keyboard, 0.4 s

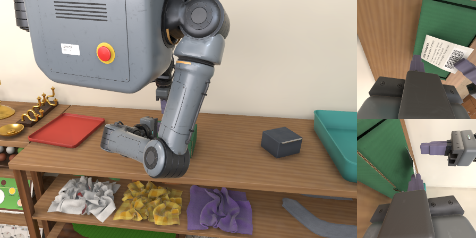R -54 559 1110, 53 19 83, 5 -98 20, 0. L -51 543 1223, 2 99 14, -17 14 -98, 0. Base. Camera 1544, 1 43 90, 100 -1 0

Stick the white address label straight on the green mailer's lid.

R> f22 w1 k6 j1 L> d17 f21 s8
